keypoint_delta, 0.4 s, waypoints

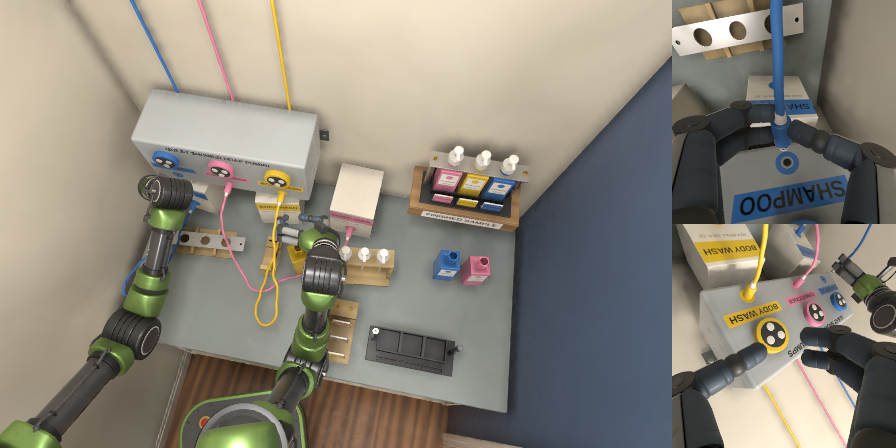R -113 1024 436, -61 43 67, -79 -42 -44, 29, tips 0 -23 129, 12 22 130, -12 22 131. L -463 1145 548, -8 96 28, -93 -17 33, 7, tips 0 11 125, 12 -13 131, -12 -14 131. Base. Camera 2173, 0 93 38, 100 1 0

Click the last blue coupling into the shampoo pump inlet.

R500500500496498499503502503t500500500i500500500m500501500 L501500506507501498494499503t500480484i500520486m500522486 B500500500
